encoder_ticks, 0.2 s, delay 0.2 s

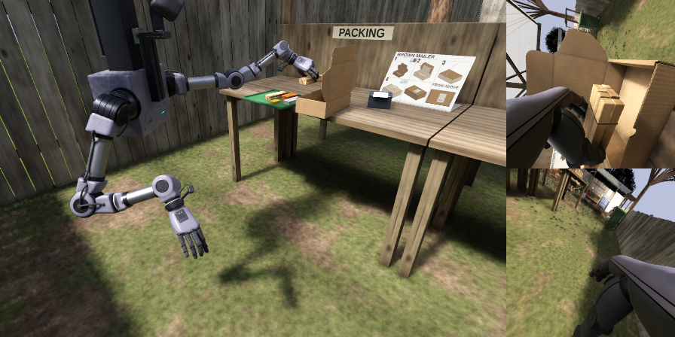R joints -21 26 129 -8 -81 58, 360 -410 649, 7 0 -100, 74 -68 5, 96, tips 15 -12 123, 26 105 124, 5 106 125, -16 106 122, -40 102 103. L joints 83 28 38 33 -70 -80, 754 564 1017, 54 41 -74, -70 71 -11, 49, tips 15 -14 124, 23 -78 125, 5 -78 125, -12 -43 55, -28 -40 51. Torso joints 232. Base. Camera 695 -1092 1332, -15 86 -48, 99 16 -3
1805,2341,3518,1960,1131,2713,96,15,-12,123,26,105,124,5,106,125,-16,106,122,-40,102,103,2992,2370,2482,2424,1250,1133,49,15,-14,124,23,-78,125,5,-78,125,-12,-43,55,-28,-40,51,232,0,0,2048

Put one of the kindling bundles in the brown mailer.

1805,2336,3519,1957,1131,2710,96,15,-12,123,26,105,124,5,106,125,-16,106,122,-40,102,103,2993,2371,2480,2424,1249,1131,34,17,-36,121,22,-67,124,5,-67,123,-12,-42,56,-27,-40,51,232,89,-62,2090
